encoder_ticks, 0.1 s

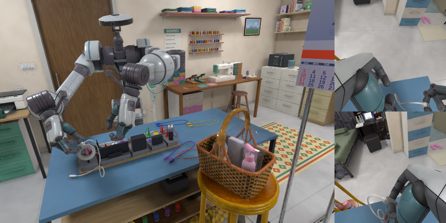R joints 67 27 -29 76 57 -70 44, 902 -155 185, -6 64 -76, 97 -13 -19, 0, tips 24 44 133, 27 70 135, 9 56 79. L joints 105 20 -89 58 94 -63 73, 925 -30 249, -25 -63 -74, -82 -27 51, 9, tips 24 -38 133, 26 -79 135, 9 -54 93. Torso joints 518. Base. Camera 1617 83 576, -92 16 -35, 19 98 -4
2808,2356,1718,2911,2692,1253,2547,0,24,44,133,27,70,135,9,56,79,3246,2272,1034,2707,3115,1336,2874,9,24,-38,133,26,-79,135,9,-54,93,518,0,0,2048

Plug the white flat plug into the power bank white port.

2800,2304,1743,2877,2731,1291,2549,0,25,49,131,28,64,132,9,56,80,3240,2261,1027,2712,3101,1341,2900,8,24,-38,133,26,-79,135,9,-54,93,518,0,0,2048
